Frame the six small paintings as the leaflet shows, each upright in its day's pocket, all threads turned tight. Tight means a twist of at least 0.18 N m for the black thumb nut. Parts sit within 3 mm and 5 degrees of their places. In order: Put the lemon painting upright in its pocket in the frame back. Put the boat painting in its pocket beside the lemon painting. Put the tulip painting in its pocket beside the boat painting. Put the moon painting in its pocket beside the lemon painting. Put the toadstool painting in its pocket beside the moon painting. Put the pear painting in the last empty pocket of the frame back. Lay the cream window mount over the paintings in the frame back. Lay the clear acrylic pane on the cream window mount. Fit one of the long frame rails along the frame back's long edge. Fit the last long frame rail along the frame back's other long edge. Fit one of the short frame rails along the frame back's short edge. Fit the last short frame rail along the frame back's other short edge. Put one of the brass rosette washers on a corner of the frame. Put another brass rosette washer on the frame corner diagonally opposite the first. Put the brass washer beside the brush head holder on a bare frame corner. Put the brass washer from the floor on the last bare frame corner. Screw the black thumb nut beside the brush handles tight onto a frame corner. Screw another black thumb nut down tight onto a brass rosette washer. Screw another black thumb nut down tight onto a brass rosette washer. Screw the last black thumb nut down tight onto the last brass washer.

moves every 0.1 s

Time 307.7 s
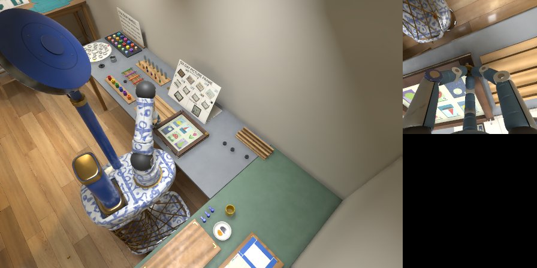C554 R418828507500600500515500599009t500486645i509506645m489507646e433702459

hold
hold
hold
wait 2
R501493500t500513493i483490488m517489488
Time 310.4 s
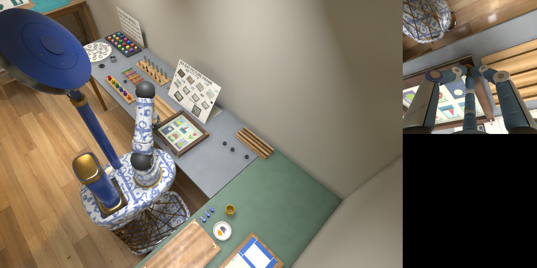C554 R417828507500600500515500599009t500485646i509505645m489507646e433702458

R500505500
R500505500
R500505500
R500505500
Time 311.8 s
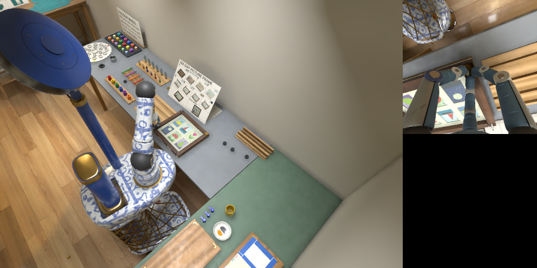C554 R417831507500600500515500599009t500486645i509506645m489507645e433704460

R500500500500503500500t500508496i491493493m510494493
Rt500497499i503501498m498501498
R500500500500501500500t500490501i512506501m489506501
Rt500488501i514508502m487507502
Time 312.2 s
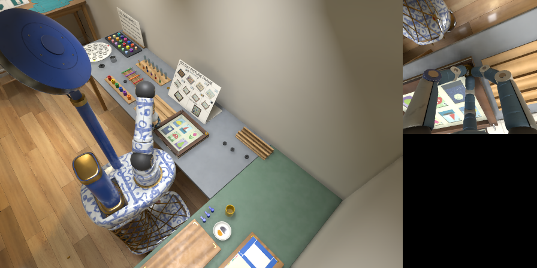C554 R417832507500600500518500598013t500483645i511507644m488507644e432704461

hold
Rt500498501i504502501m497502501
R500492500t500498500i504502500m497502500
R500481500t500498500i502501500
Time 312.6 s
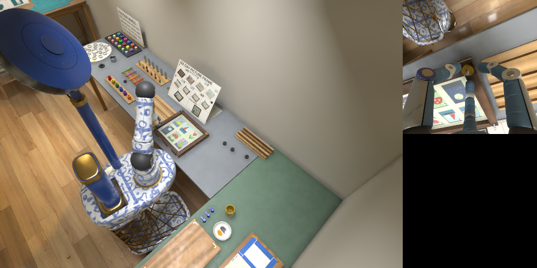C554 R417831507500600500518500598035t500474647i522513646m478513647e432703460

R493476498499500502500
R483476496498499504500
R469482495498499506500
R456488493497499507500
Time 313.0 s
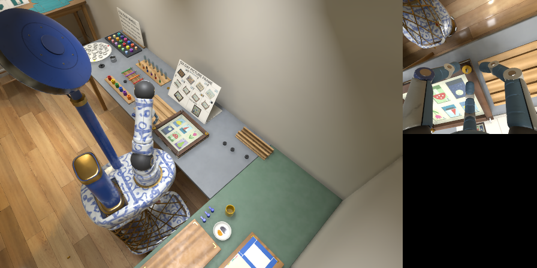C554 R410821505495600498517502599039t500472646i524514646m476514646e433699455

R449494491497499508500
R447498491497500508500
R446501490497500508500
R445502490496499509500
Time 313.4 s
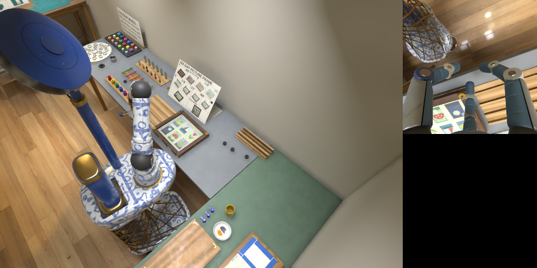C554 R388820501485599494516508598040t500472646i524514646m476514646e428700457

R446502490497499509500
R446503490497499509500
R446504491497499509500
R447505491497499509500
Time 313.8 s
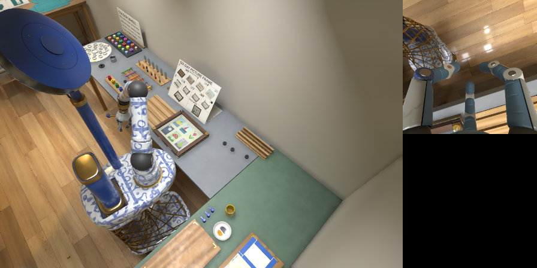C554 R365821497473596489513515598040t500472646i524514646m476514646e422705462

R449505491497500508500
R452504491497500508500
R460503493498499507500
R471503495499500505500
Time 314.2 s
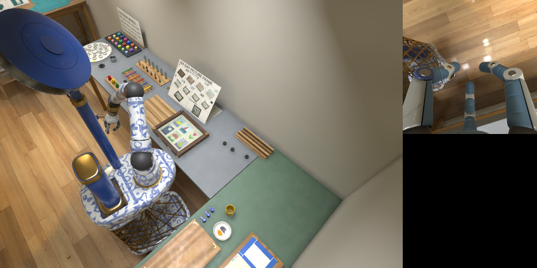C554 R345823493464592485510520597040t500472646i524514646m476514646e416711467

R484502497499500503500
R494500499
hold
hold
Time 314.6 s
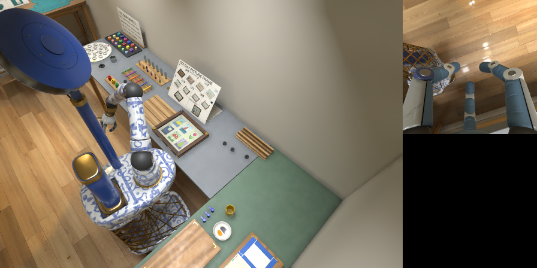C554 R340824493461591484509521597040t500472646i524514646m476514646e414713468

R508497495502495498500
R518495490503490495500
R529494484504485492500
R535496480506481490500
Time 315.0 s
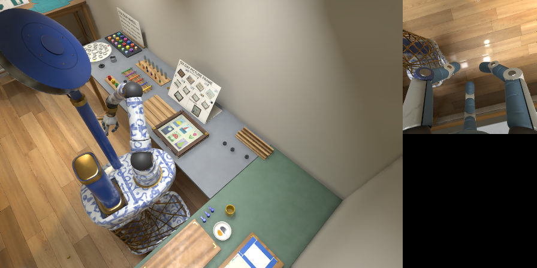C554 R347822489469594483498517598040t500472646i524514646m476514646e415709465

R538498478507479489500
R536500479507480490500
R529503484506484492500
R521504488505488494500
